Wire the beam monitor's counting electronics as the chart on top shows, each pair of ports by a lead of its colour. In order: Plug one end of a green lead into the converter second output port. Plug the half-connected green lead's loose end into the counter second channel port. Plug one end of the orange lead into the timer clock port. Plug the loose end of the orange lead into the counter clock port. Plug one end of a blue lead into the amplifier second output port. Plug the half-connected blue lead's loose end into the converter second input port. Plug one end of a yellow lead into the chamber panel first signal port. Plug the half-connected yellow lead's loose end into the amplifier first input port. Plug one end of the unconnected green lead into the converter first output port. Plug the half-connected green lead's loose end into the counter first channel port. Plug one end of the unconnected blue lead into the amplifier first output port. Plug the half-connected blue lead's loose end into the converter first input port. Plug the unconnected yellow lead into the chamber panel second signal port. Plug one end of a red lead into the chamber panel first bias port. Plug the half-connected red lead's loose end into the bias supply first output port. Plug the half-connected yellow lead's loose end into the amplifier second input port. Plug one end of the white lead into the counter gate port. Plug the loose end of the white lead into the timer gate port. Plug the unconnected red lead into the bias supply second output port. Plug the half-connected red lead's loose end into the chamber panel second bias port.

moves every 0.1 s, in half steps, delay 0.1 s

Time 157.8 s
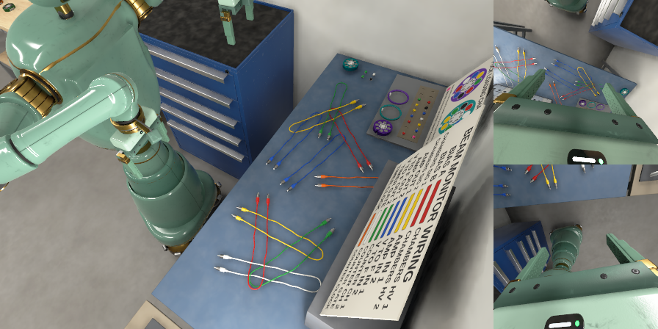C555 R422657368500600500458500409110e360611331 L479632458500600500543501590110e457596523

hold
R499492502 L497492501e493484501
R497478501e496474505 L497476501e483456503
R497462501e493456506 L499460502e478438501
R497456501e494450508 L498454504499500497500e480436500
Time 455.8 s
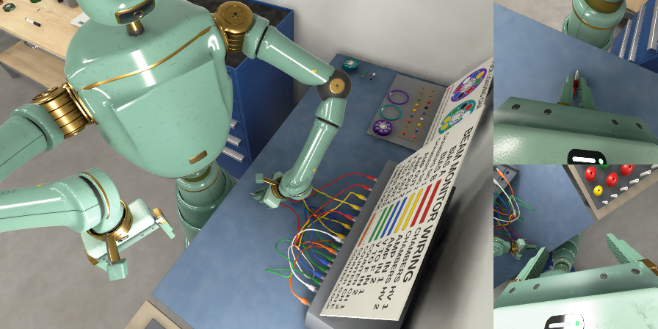C555 R433647303500600500418500443110e360599306 L480740384439574527541500591011e542653416

L515456492503534499500
L519464489502538501500
L521470488502538501500
L522476486500538500500
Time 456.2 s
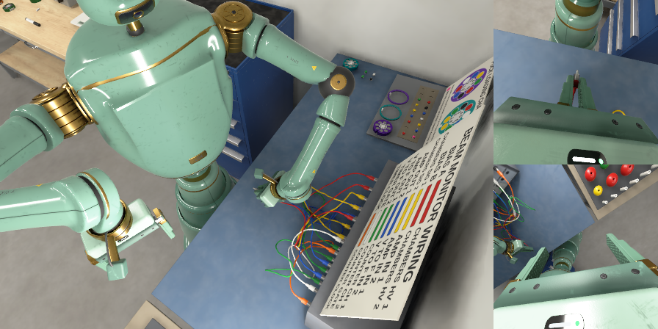C555 R433647303500600500418500443110e360599306 L484730382449574543564500577011e540646407

L522478486500538500500
L522480486501538498500
L525480485501538498500
L525480485500538500500
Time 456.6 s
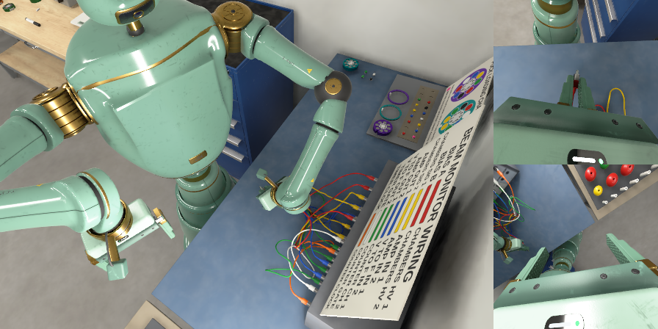C555 R433647303500600500418500443110e360599306 L489725379463575555583500555011e536643400

L524480487500538500500
L522480486501540498500
L522480486501538498500
L523480484501538498500
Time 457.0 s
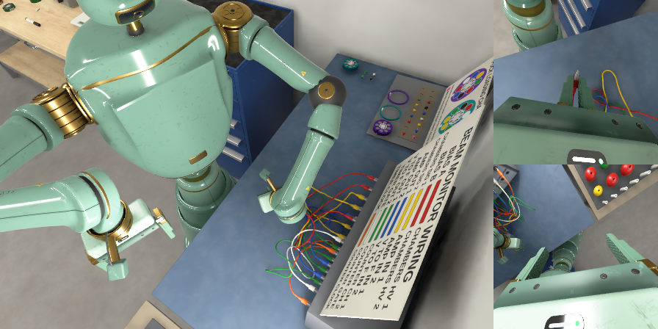C555 R433647303500600500418500443110e360599306 L494721375480575564596500529011e531640393

L525482485500538500500
L525482485502538501500
L525482485501538498500
L523484484501538498500
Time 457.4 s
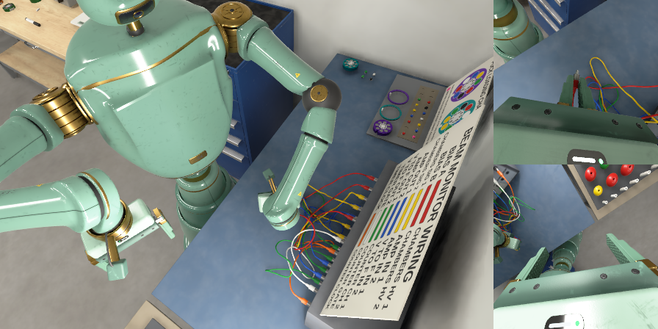C555 R433647303500600500418500443110e360599306 L500717372499574567600501501011e527637389

L522484486500538500500
L523484484500538500500
L523486484500540500500
L523488484501538498500
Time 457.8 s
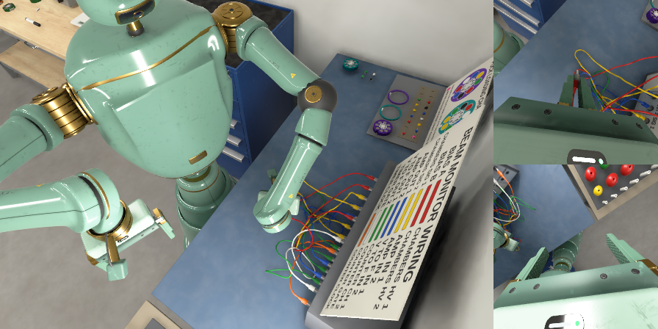C555 R433647303500600500418500443110e360599306 L505714368518575564596501472011e525635386

L523488484501538498500
L523488484500538500500
L523490484500538500500
L523490484500538500500
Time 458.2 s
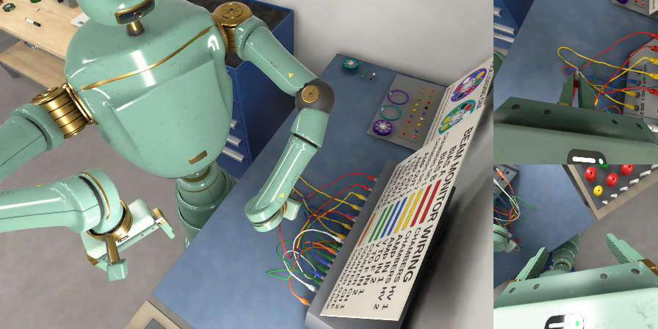C555 R433647303500600500418500443110e360599306 L510712365536575556584500446011e524634385

L523490484500538500500
L522492486500538500500
L523494484501538498500
L523494484501538498500
